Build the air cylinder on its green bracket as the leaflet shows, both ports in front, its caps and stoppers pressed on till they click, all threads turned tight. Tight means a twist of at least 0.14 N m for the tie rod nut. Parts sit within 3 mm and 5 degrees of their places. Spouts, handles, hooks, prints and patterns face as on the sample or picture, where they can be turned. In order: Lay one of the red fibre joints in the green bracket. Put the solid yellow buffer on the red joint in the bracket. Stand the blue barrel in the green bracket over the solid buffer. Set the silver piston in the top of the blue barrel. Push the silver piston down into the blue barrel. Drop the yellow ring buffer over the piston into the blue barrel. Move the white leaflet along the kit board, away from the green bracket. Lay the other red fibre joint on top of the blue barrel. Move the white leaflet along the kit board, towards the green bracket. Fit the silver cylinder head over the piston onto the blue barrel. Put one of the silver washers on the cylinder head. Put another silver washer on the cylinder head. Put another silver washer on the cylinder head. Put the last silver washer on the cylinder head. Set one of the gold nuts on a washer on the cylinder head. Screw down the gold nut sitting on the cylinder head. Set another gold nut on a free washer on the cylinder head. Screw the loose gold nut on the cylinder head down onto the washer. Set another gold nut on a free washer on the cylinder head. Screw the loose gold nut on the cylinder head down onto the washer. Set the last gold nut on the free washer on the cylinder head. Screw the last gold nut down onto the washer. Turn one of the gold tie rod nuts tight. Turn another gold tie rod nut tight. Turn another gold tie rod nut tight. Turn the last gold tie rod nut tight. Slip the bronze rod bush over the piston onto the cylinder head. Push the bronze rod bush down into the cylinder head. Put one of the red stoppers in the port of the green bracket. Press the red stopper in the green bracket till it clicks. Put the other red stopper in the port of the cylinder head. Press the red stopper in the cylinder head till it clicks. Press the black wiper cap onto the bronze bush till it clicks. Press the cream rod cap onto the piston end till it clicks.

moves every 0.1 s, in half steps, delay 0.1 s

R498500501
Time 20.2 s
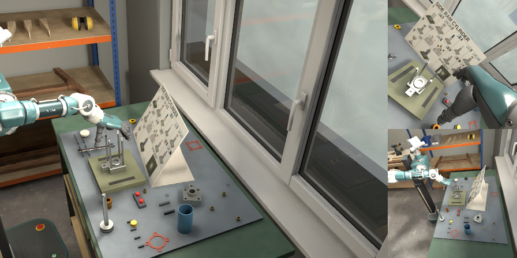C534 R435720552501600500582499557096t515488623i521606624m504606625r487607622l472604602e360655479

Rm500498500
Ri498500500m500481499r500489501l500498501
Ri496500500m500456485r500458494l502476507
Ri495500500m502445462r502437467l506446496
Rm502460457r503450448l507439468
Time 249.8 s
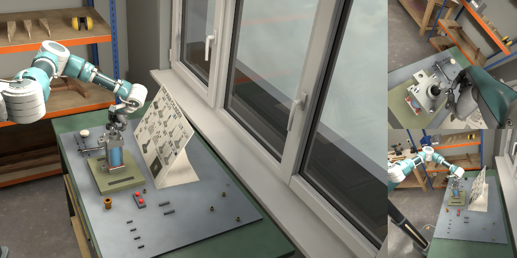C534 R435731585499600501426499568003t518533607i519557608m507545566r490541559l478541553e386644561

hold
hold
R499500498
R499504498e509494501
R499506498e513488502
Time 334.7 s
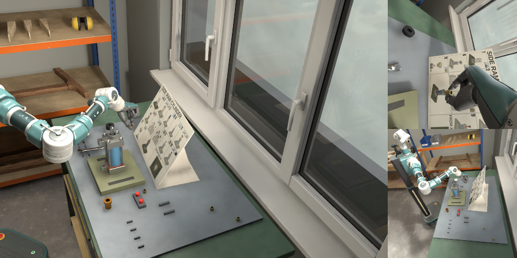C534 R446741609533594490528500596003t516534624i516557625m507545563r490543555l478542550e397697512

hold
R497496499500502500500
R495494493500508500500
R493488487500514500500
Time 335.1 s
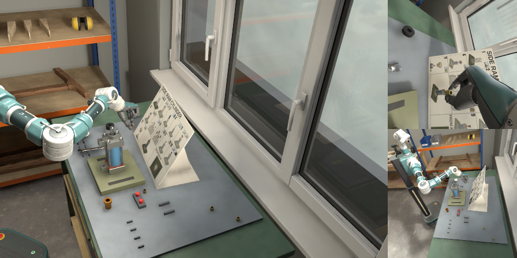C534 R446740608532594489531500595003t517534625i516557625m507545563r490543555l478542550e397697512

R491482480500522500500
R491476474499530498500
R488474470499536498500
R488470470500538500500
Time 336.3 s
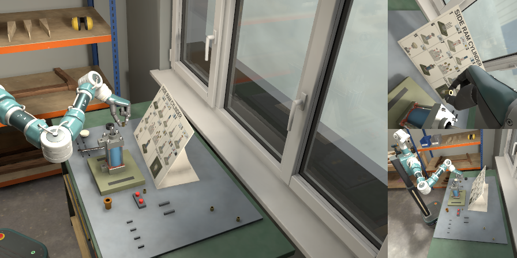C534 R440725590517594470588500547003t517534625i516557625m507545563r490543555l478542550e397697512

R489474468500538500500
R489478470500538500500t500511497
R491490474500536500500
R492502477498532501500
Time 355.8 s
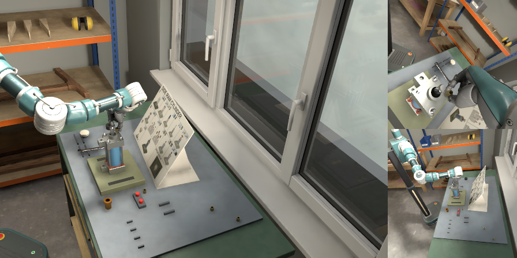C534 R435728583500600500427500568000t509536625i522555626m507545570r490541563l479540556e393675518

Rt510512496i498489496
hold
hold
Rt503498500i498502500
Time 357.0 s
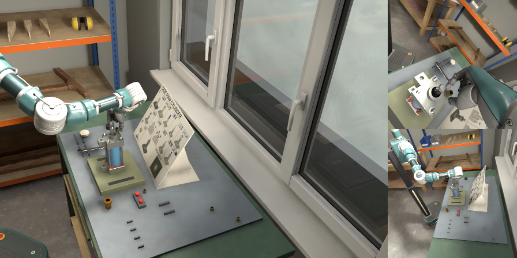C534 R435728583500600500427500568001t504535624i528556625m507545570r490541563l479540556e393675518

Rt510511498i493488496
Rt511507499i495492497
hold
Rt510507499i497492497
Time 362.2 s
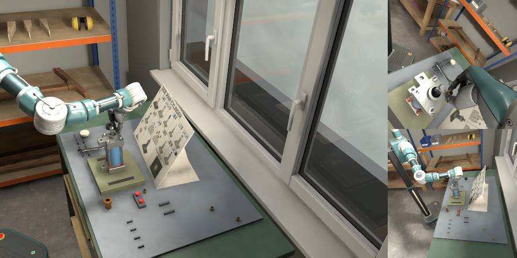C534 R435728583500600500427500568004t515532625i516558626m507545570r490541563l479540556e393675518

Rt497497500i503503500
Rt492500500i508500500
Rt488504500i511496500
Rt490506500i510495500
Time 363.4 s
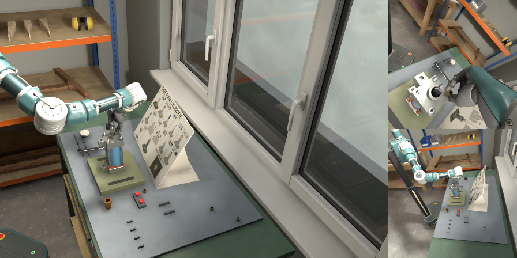C534 R435728583500600500427500568000t508536625i524553625m507545570r490541563l479540556e393675518

Rt510510497i496491496
Rt510511496
Rt509512496i497490496
hold
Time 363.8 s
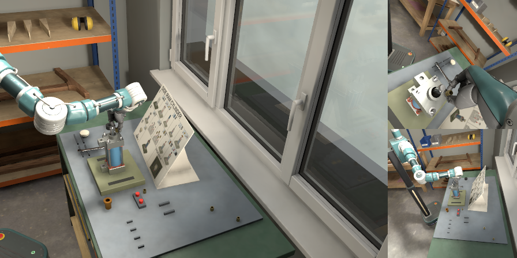C534 R435728583500600500427500568001t512534625i520555626m507545570r490541563l479540556e393675518

Rt504500500i497501500
Rt503497500i499504500
Rt502496500i499505500
Rt499497500i501504500
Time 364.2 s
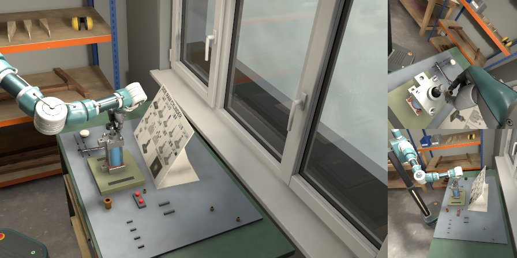C534 R435728583500600500427500568005t516531625i516559626m507545570r490541563l479540556e393675518

Rt494499500i506502500
Rt489503500i510498500
Rt488506500i510494500
Rt494507499i506493499
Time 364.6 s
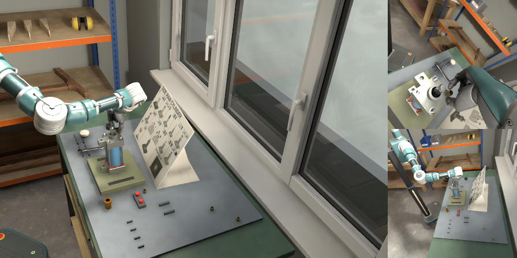C534 R435728583500600500427500568007t508531625i524560626m507545570r490541563l479540556e393675518

Rt502509499i500491498
Rt508511498i495489497
Rt510511498i494488496
Rt510506499i495493497
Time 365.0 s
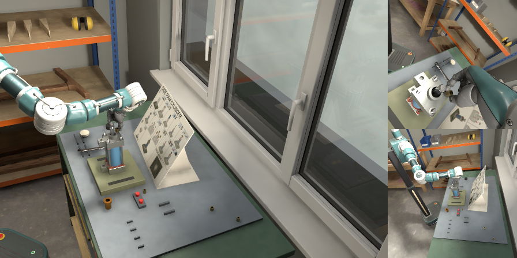C534 R435728583500600500427500568000t506538624i526552625m507545570r490541563l479540556e393675518

Rt510506499
Rt511507498
R497500499i496492496
Rt510510497
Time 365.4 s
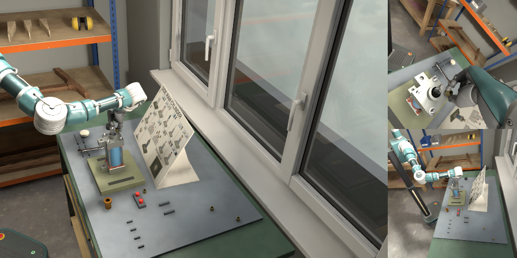C534 R435728583500600500427500568000t509536625i523554625m507545570r490541563l479540556e393675518

Ri496490496
Rt509512496
Ri498489496
hold
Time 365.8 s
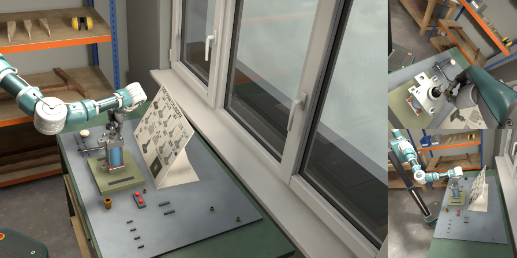C534 R435728583500600500427500568002t513534625i518556626m507545570r490541563l479540556e393675518

Rt503498500i499502500
Rt502495500i499505500
Rt500496500i500505500
Rt496498500i504503500
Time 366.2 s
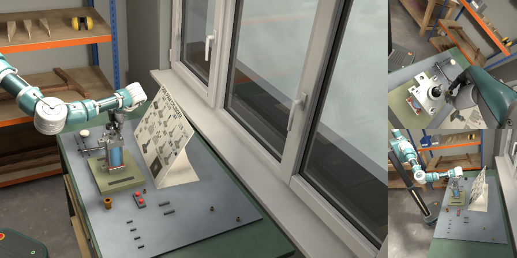C534 R435728583500600500427500568007t516531625i516559626m507545570r490541563l479540556e393675518

Rt491501500i509499500
Rt488505500i511495500
Rt491507499i508494499
Rt498508499i502493499
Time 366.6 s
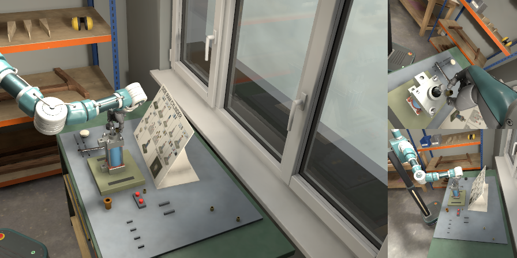C534 R435728583500600500427500568005t505532625i526558626m507545570r490541563l479540556e393675518

Rt506510499i496490498
Rt510511498i494488496
Rt511506499i495492497
Rt510506499
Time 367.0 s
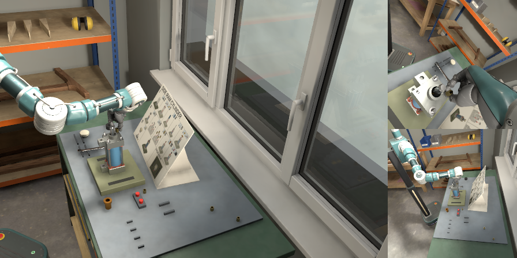C534 R435728583500600500427500568000t506539624i525552625m507545570r490541563l479540556e393675518

Rt510507499
Rt510508498i497492497
Rt510509497i496491496
Rt511510496
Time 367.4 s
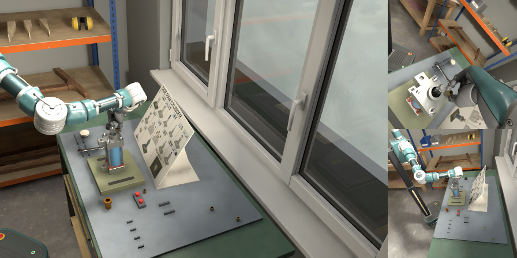C534 R435728583500600500427500568000t509536625i523554626m507545570r490541563l479540556e393675518

Ri496490495
Rt509512496
Rt508513496
Rt503499500i498501500
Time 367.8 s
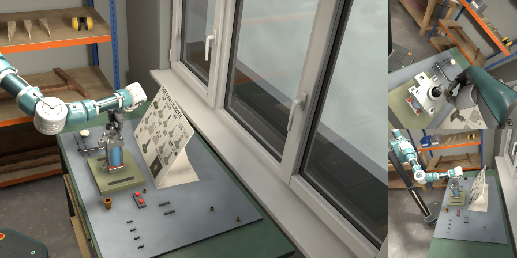C534 R435728583500600500427500568002t514534625i517556625m507545570r490541563l479540556e393675518

Rt502496500i499504500
Rt501495500i499505500
Rt498497500i503503500
Rt493500500i507501500
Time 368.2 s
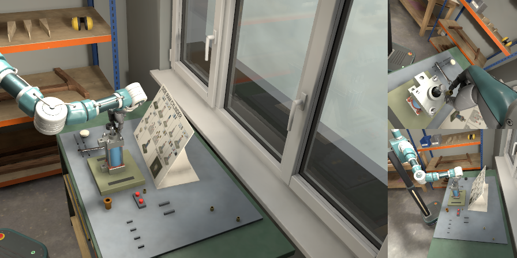C534 R435728583500600500427500568008t516530625i516560625m507545570r490541563l479540556e393675518

Rt489504500i511497500
Rt489506500i510495500
Rt495507499i505493499
Rt503509499i498491498
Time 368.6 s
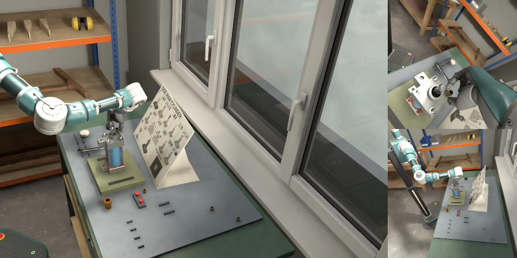C534 R435728583500600500427500568003t504533625i528557626m507545570r490541563l479540556e393675518

Rt509512498i494488497
Rt510511498i494489496
Rt510506499i495493497
Rt510506499
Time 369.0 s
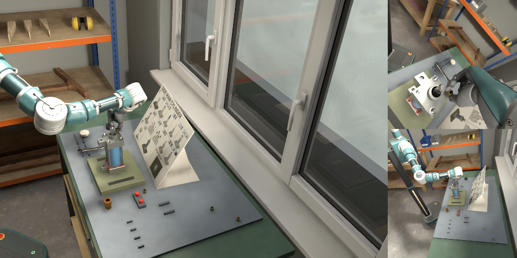C534 R435728583500600500427500568000t507538624i525552625m507545570r490541563l479540556e393675518

Rt510507498
Rt510509497i497491496
Rt510510497i496491496
Rt510511496
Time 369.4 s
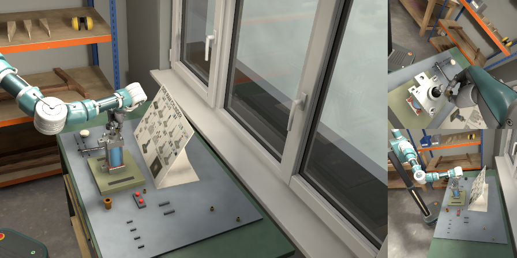C534 R435728583500600500427500568000t510535625i522555625m507545570r490541563l479540556e393675518

hold
Rt508513496i499489496
hold
Rt503498500i498503500
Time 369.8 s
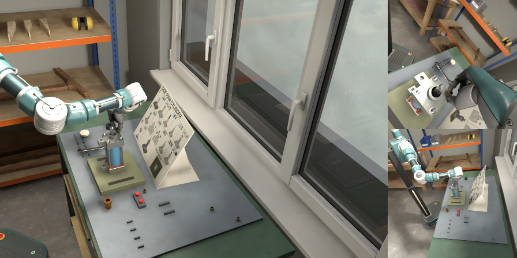C534 R435728583500600500427500568002t514534625i517556626m507545570r490541563l479540556e393675518

Rt502495500i499505500
Rt500495500i501505500
Rt495498500i505502500
Rt490502500i509498500
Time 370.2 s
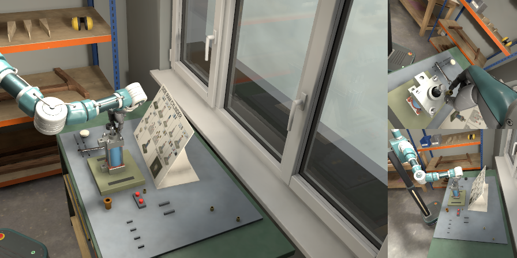C534 R435728583500600500427500568009t516529625i517561626m507545570r490541563l479540556e393675518

Rt488506500i510495500
Rt492507500i507494500
Rt500508499i501492499
Rt507511498i496489497
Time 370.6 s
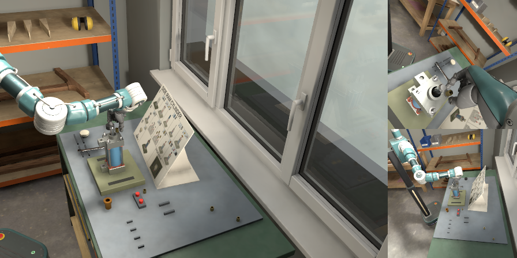C534 R435728583500600500427500568001t504535625i528556626m507545570r490541563l479540556e393675518

Rt510511498i494488496
Rt510506499i495492497
Rt510506499
Rt510507498
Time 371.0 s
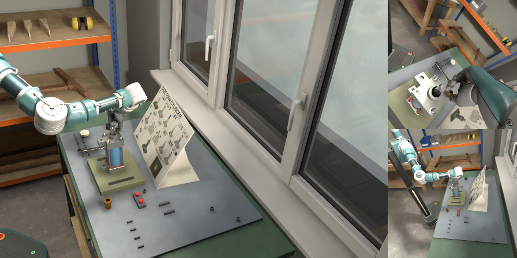C534 R435728583500600500427500568000t507538625i524553626m507545570r490541563l479540556e393675518

Rt510508498i496492496
Rt510509497
Rt510510496i496491495
Rt510512496
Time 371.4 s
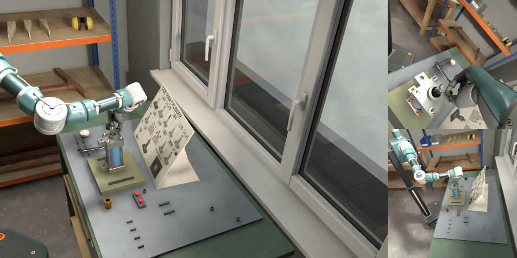C534 R435728583500600500427500568000t510535625i521555626m507545570r490541563l479540556e393675518

Ri497489496
Ri499488496
Rt503499500i498501500
Rt501496500i499504500
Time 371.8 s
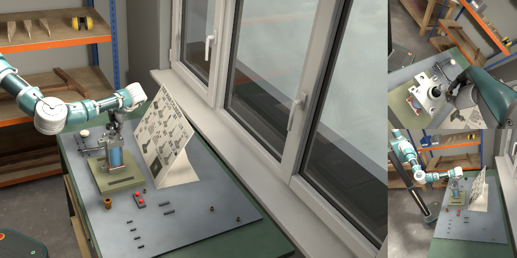C534 R435728583500600500427500568002t515534625i516557626m507545570r490541563l479540556e393675518

Rt501495500i500505500
Rt497497500i503503500
Rt492500500i508500500
Rt488504500i510496500
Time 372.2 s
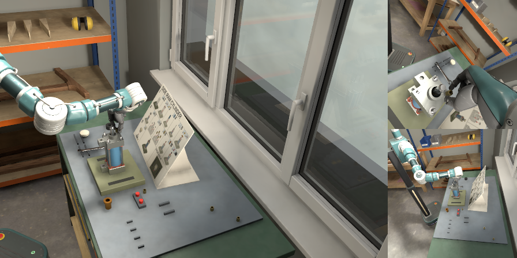C534 R435728583500600500427500568009t514529625i518561626m507545570r490541563l479540556e393675518

Rt490506500i509494500
Rt497508499i504493499
Rt505510499i498491498
Rt510512498i494488496
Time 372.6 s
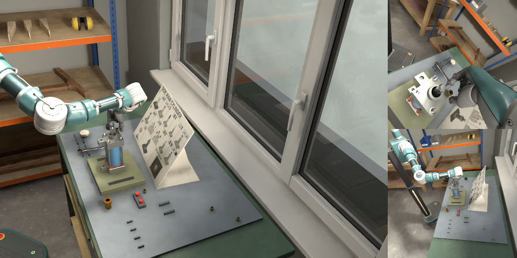C534 R435728583500600500427500568000t504536625i528554625m507545570r490541563l479540556e393675518

Rt511507499i495491497
hold
Ri496492497
Rt509508498i495492496
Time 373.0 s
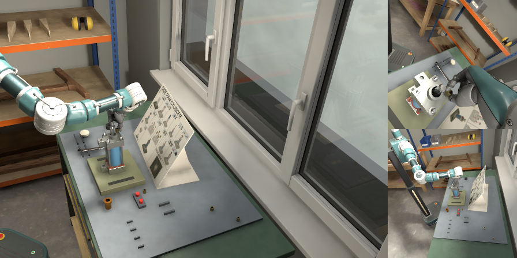C534 R435728583500600500427500568000t508537625i525553625m507545570r490541563l479540556e393675518

Rt510509497
Rt510510496i496491495
R497500499t510511496
Ri497489496
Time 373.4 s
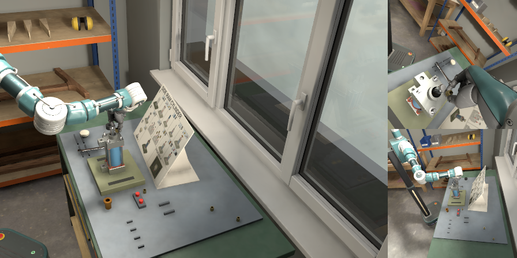C534 R435728583500600500427500568000t511535625i520555625m507545570r490541563l479540556e393675518

Rt508513496
Rt504499500i497501500
Rt503497500i499503500
Rt502495500i500505500
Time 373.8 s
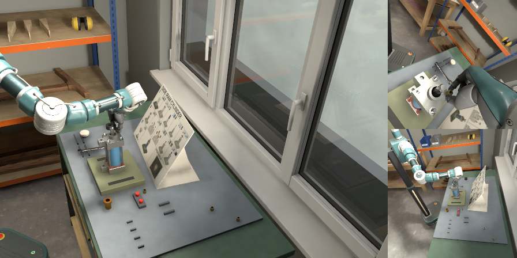C534 R435728583500600500427500568004t515533625i516558626m507545570r490541563l479540556e393675518

Rt499497500i502504500
Rt493499500i506501500
Rt489503500i510497500
Rt489506500i510494500
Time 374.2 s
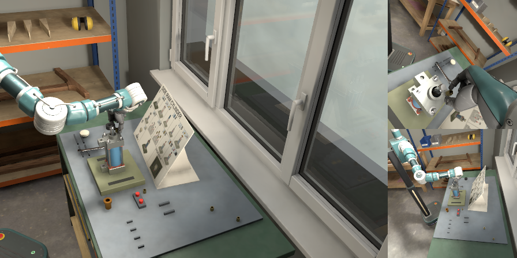C534 R435728583500600500427500568009t512529625i520561626m507545570r490541563l479540556e393675518

Rt494507499i506494499
Rt501509499i499492498
Rt508511499i495489497
Rt510511498i494488496
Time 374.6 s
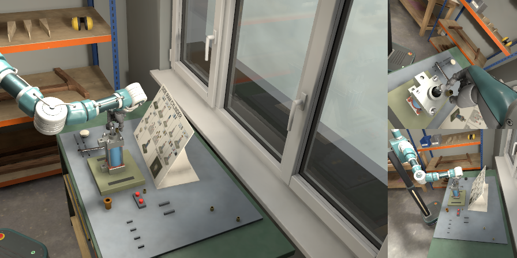C534 R435728583500600500427500568000t505538624i526553625m507545570r490541563l479540556e393675518

Rt511506499i496492497
Ri496493497
Rt511507498
Ri496492496
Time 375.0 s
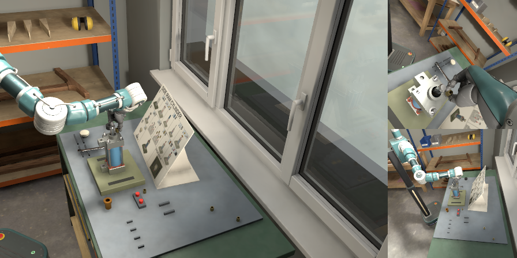C534 R435728583500600500427500568000t508537625i524553625m507545570r490541563l479540556e393675518

Rt510510497i496491496
Rt510510496i496490495
Rt510511496
Rt509512496i498489496
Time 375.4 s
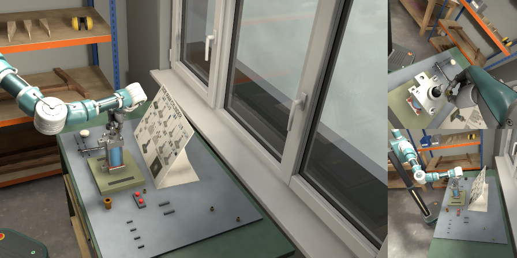C534 R435728583500600500427500568001t511534625i519556626m507545570r490541563l479540556e393675518

Rt508513496
Rt503498500i498502500
Rt502495500i499505500
Rt500495500
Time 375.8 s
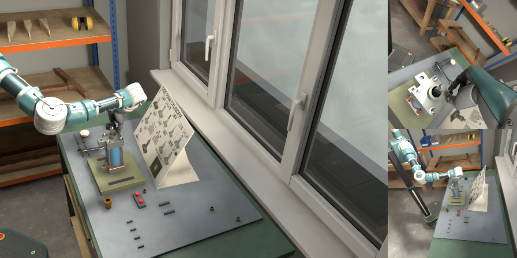C534 R435728583500600500427500568004t516532625i516558626m507545570r490541563l479540556e393675518

Rt495498500i504503500
Rt490501500i508499500
Rt488505500i511496500
Rt491507500i508494500
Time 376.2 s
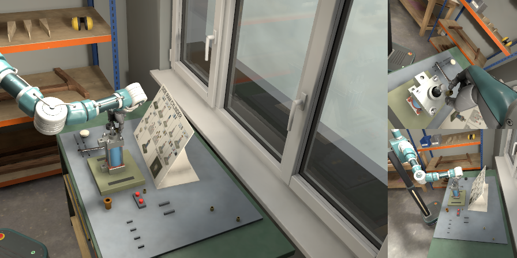C534 R435728583500600500427500568008t509530625i522560626m507545570r490541563l479540556e393675518

Rt498508499i502493499
Rt506510498i496490497
Rt510512498i494488496
Rt511506499i496492497
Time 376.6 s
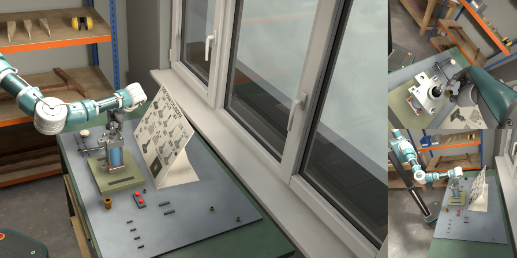C534 R435728583500600500427500568000t506539624i525553625m507545570r490541563l479540556e393675518

hold
Ri496492497
Rt510508498i496492496
Rt510509497i496491496
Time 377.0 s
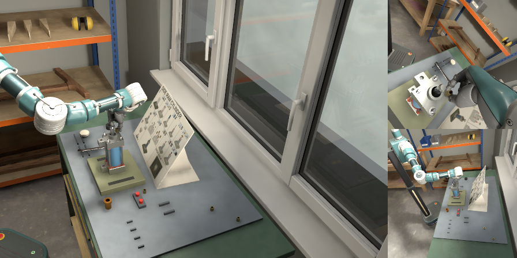C534 R435728583500600500427500568000t508536625i523554626m507545570r490541563l479540556e393675518

Ri497490496
Rt510511496i497490495
hold
Rt509513496i499488496
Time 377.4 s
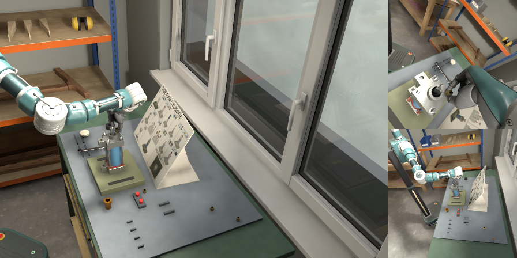C534 R435728583500600500427500568001t512534625i518556625m507545570r490541563l479540556e393675518

Rt504499500i498501500
Rt502496500i498504500
Rt501495500i499505500
Rt498497500i502503500
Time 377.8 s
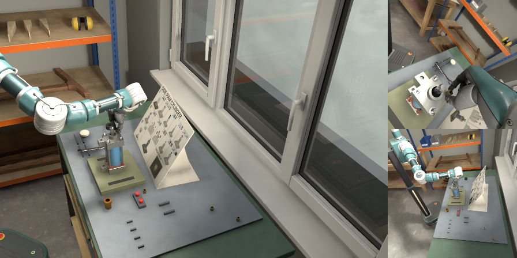C534 R435728583500600500427500568006t516531625i516559625m507545570r490541563l479540556e393675518

Rt493500500i507500500
Rt489504500i511497500
Rt489506500i510495500
Rt495507499i505494499
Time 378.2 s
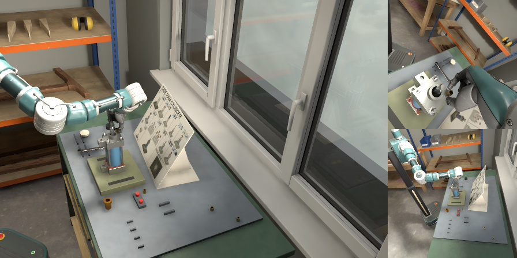C534 R435728583500600500427500568006t507531625i525559626m507545570r490541563l479540556e393675518

Rt503509499i498491498
Rt509511498i494488496
Rt510511498i494488496
Rt510506499i496492497
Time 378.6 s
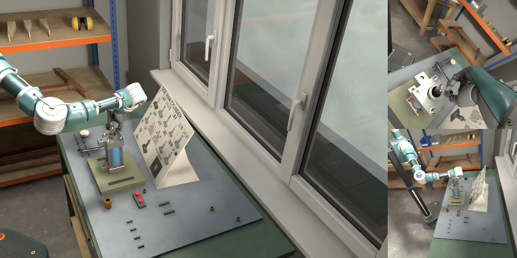C534 R435728583500600500427500568000t506539624i525552625m507545570r490541563l479540556e393675518

Rt510506499i496493497
Rt510507498
Rt510509497i496492496
Rt510510497i496491496
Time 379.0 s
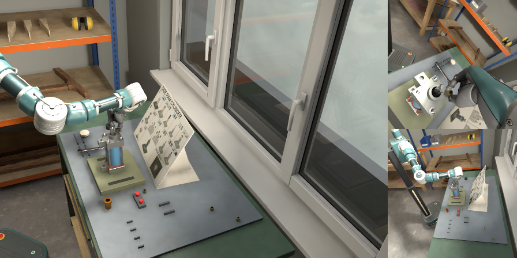C534 R435728583500600500427500568000t509536625i523554625m507545570r490541563l479540556e393675518

hold
Rt509512496i497489496
Rt509513496
hold
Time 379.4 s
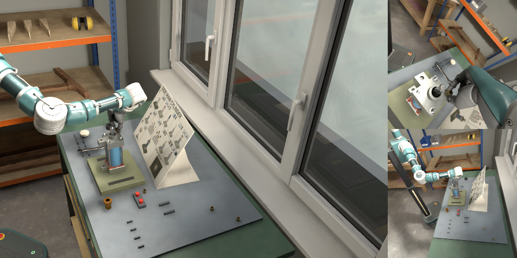C534 R435728583500600500427500568002t513534625i517556626m507545570r490541563l479540556e393675518

Rt502498500i499502500
Rt501495500i500505500
R496500499t499495499i501505499
Rt495498500i505502500
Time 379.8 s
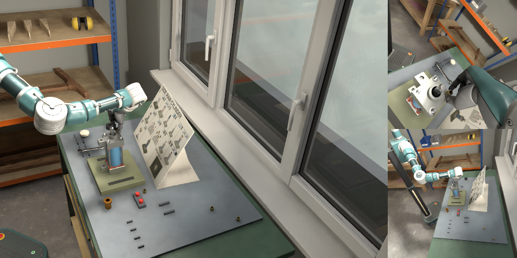C534 R435728583500600500427500568007t516531625i516560626m507545570r490541563l479540556e393675518

Rt490502500i509499500
Rt488506500i511495500
Rt492507500i507494500
Rt500508499i501492499
